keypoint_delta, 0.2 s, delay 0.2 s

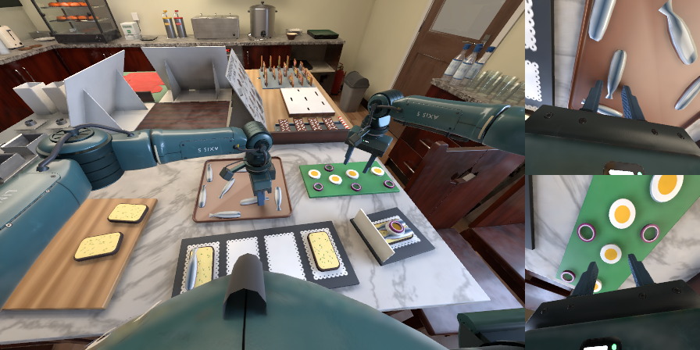R 314 414 462, 0 100 0, -76 1 65, 54. L -10 446 353, 2 100 0, -22 1 98, 35. Base. Camera 468, 0 71 71, 100 0 0

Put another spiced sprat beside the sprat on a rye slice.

R500500500 L500505500504500482496500518 B500500500
